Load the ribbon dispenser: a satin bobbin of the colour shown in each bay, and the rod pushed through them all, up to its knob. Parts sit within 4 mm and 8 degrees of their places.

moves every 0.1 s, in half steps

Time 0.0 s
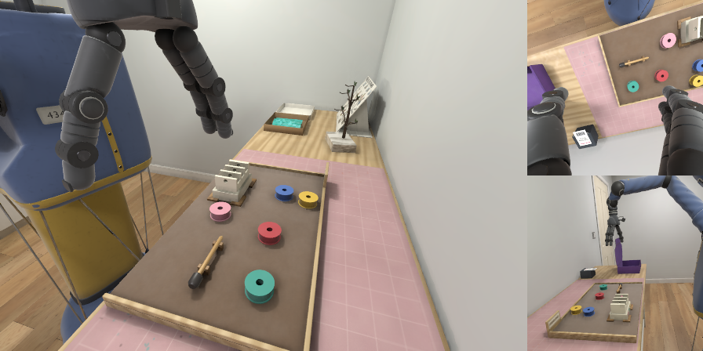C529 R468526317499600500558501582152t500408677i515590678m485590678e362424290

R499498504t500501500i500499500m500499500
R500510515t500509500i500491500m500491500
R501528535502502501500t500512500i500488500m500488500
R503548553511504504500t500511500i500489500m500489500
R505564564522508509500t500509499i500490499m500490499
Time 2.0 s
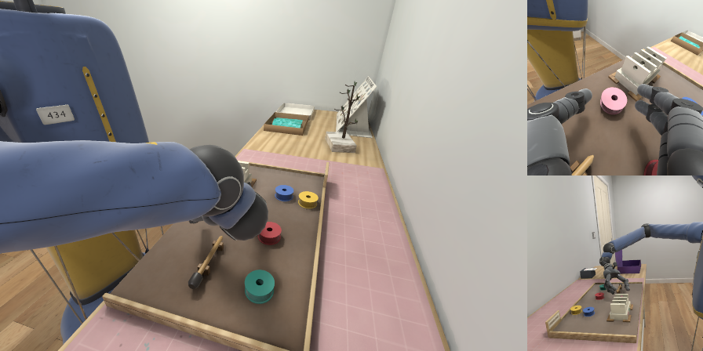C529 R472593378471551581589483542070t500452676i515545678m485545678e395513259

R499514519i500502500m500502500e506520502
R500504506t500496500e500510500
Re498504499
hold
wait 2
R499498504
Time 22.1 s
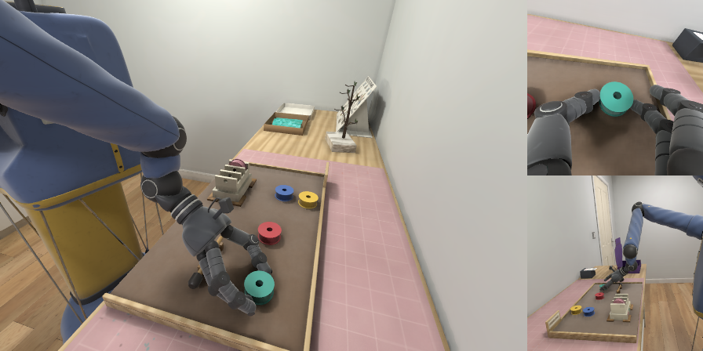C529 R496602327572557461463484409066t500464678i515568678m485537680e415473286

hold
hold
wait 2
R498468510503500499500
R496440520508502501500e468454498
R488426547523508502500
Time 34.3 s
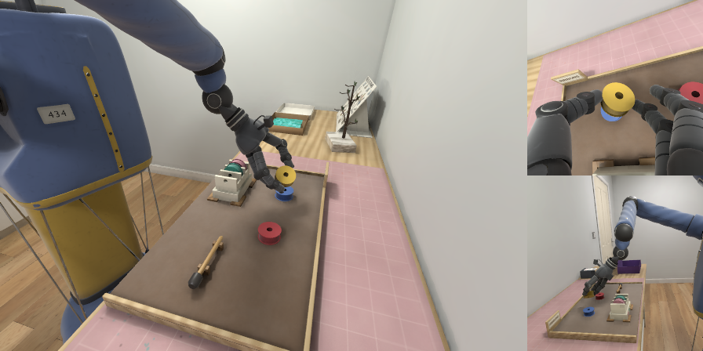C529 R513581401565575493454533418063t500468676i515568678m485540681e435468313

R432470503561540537500e445528399
R432470503557544540500e450530414
R431472505553546545500e455534424
R429474505550548548500
R426474508543548549500
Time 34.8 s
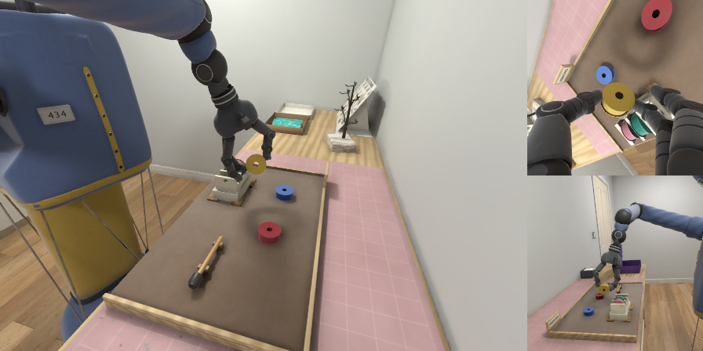C529 R493573403536592516414539469063t500468676i515568678m485540681e422475291

R422480508538546551500
R424494509531542547500
R430510509521534540500
R456524508511520526500e495536479
R483532506e501530487
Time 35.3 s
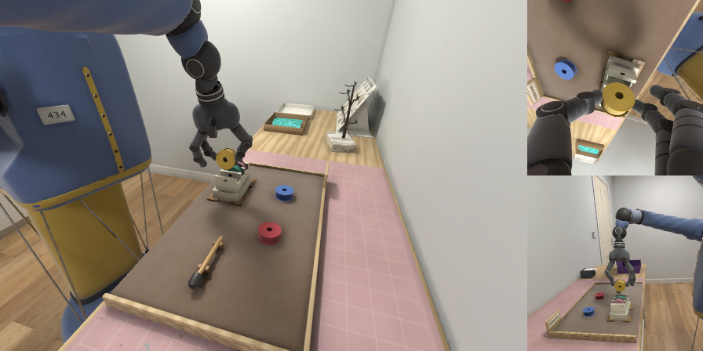C529 R474573404511595531401508508063t500468676i515568678m485540681e417485281

R496522505e501520492
R499508504501500503500e500510496
hold
hold
hold
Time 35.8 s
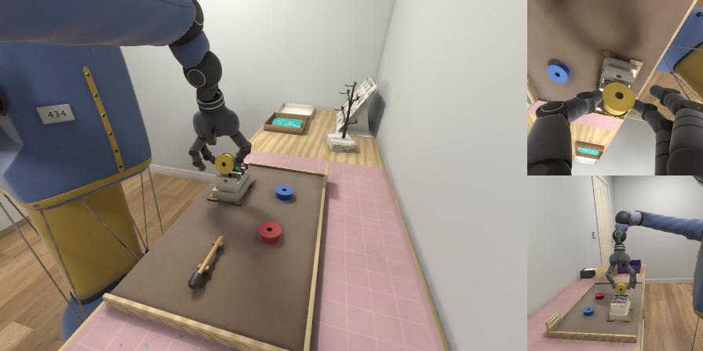C529 R474576405509594532401506509063t500468676i515568678m485540681e417487281

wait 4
R500498504
hold
hold
hold
R504502506500496500500
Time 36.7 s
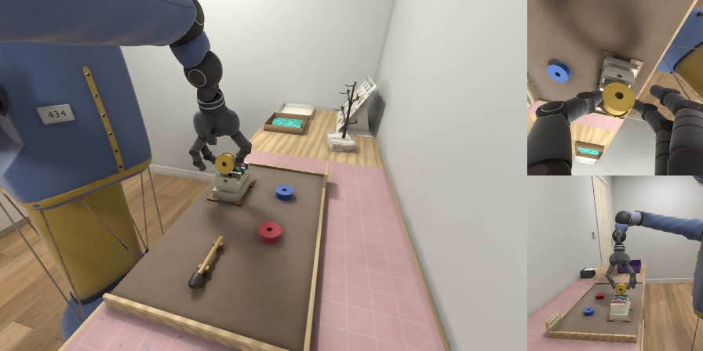C529 R474576405509594532401506508063t500468676i515568678m485540681e418487281

R510504508499494502500
R509506510499496502500
R505506510
R500506511
R500506511
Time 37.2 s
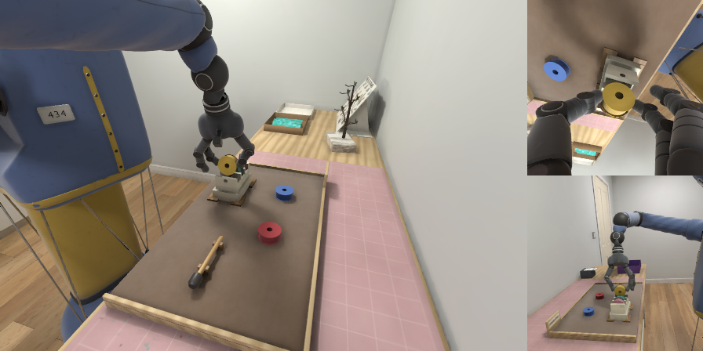C529 R476579407507594532400506506063t500468676i515568678m485540681e420489283

R500508504505500498500
R499510497513500494500
R497516492520500493500
R495524490522500494500
R498530493515500495500
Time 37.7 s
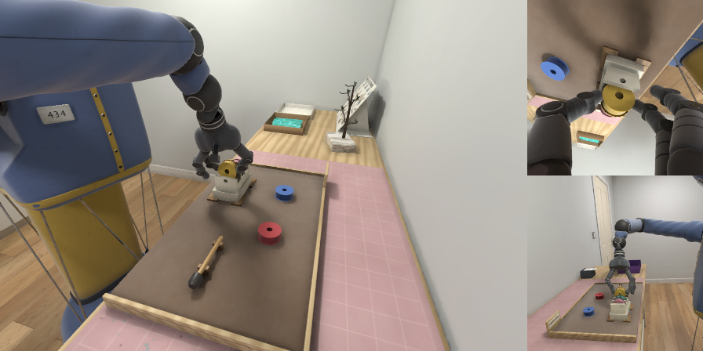C529 R475584405511589545401509506063t500468676i515568678m485540681e414501273

R498532499508500497500
R500530504
R499524504
R499514502
Rt500497501
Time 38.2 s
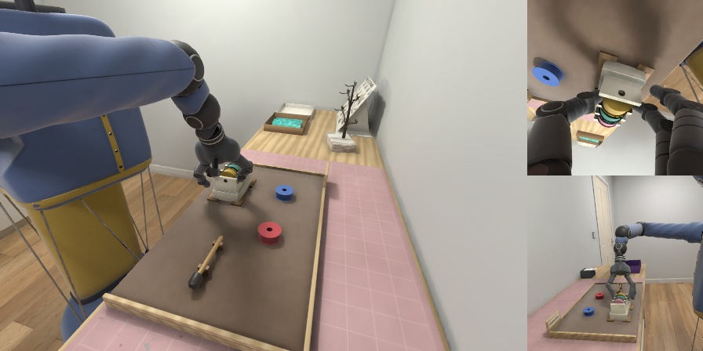C529 R475590405512587547401510507063t500468676i515568678m485540681e412509271

Rt500494502
Rt500493503
Rt500483500m500510500
Rt500481499m500517500
Rt500483498m500518501
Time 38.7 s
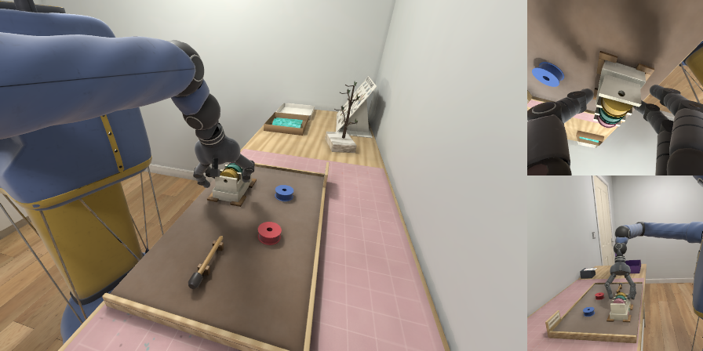C529 R475590405512587547401510507087t500448677i515568678m485548681e412509271

Rt500495499m500517500
Rt500503500m500502499
Rm500496498
Rt500504500
Rm500495499
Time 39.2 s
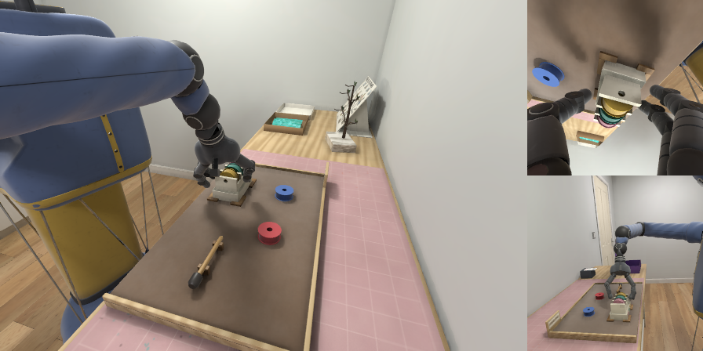C529 R475590405512587547401510507088t500449677i515568678m485551679e412509271

Rm500497499
Rt500501500
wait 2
R497474490
R496452473497498501500e473460487
R494458440491496501500
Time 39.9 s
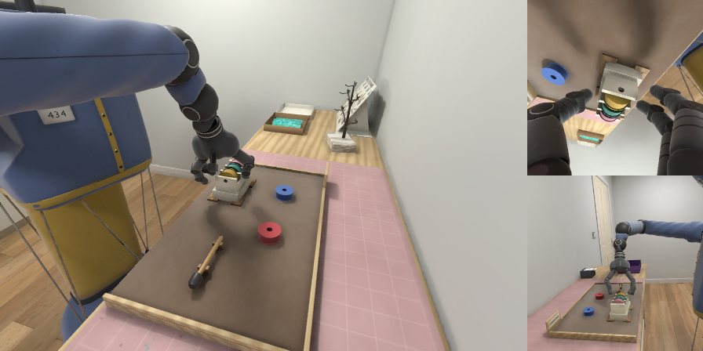C529 R475584400512588546401510506086t500450677i515568678m485549678e409504269

R490478410485494500500
R488498394480492501500
R487510390478490502500
R490514389478490502500e457464483
R489516391475490503500
